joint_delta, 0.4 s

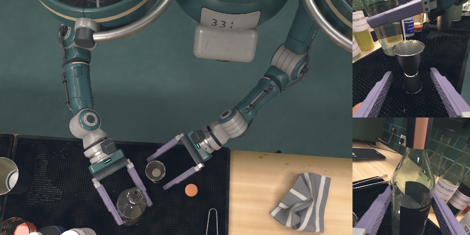R joints 32 44 -34 81 105 -22 112, 535 -182 141, 80 55 -22, 59 -77 22, 66. L joints 24 -1 -42 74 46 -27 148, 431 -136 48, 54 -77 -34, -82 -58 1, 72. Torso joints 630. Camera 556 -75 1015, -27 -3 -96, -8 100 -1

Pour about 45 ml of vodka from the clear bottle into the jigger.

R570405522334597350441490 L391578576747447370549500
